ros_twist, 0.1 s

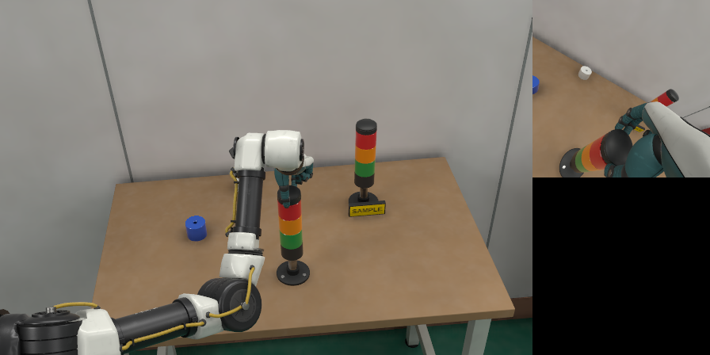R 527 -571 1082, 0 0 -100, 98 -19 0, 50, tips 15 14 125, 25 77 126, 6 79 126, -10 40 66, -21 39 59. Base. Camera -618 -553 2021, 79 2 -61, -2 -100 -6

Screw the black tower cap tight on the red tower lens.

twist: {linear: {x: 0.005, y: -0.011, z: -0.012}, angular: {x: 0.00, y: 0.01, z: -2.05}}
gripper: {position: 0.032}
thumb: {thumb_x: 0.003, thumb_y: 0.046, thumb_z: 0.000}
index: {index_x: 0.002, index_y: -0.019, index_z: 0.001}
middle: {middle_x: 0.000, middle_y: 0.000, middle_z: 0.000}
ring: {ring_x: 0.000, ring_y: -0.010, ring_z: -0.020}
little: {little_x: 0.004, little_y: 0.002, little_z: -0.022}
cmd_vel: {linear: {x: 0.000, y: 0.000}, angular: {z: 0.00}}
